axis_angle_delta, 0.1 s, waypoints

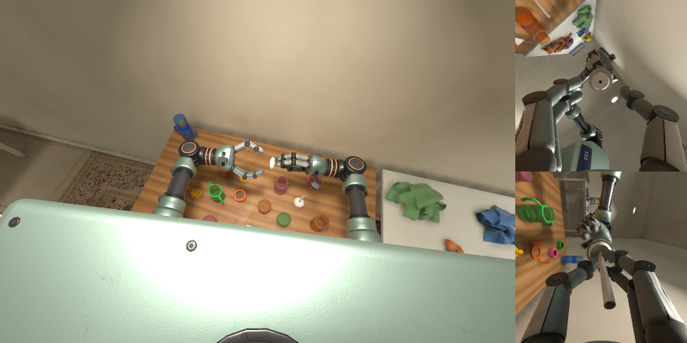R 428 -31 285, 0 100 0, -8 0 100, 0, tips 0 -9 145, 12 9 147, -12 3 145. L 422 38 284, 0 -100 0, 78 0 63, 54, tips 0 36 145, 12 -35 146, -12 -35 147. Base. Camera 113 7 874, 42 5 -91, 12 -99 0

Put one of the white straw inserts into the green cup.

right position: 0.0 0.0 0.1; rotation: -0.75 -0.57 -0.32 0.5; thumb: 0.0 0.4 -0.2; index: 0.0 -0.6 -0.2; middle: 0.0 -0.1 0.0
left position: 0.1 -0.3 -0.2; rotation: -0.70 -0.05 -0.71 1.4; thumb: 0.0 0.1 0.0; index: 0.0 0.0 0.0; middle: 0.0 -0.1 0.0
base: 0.0 0.0 0.0
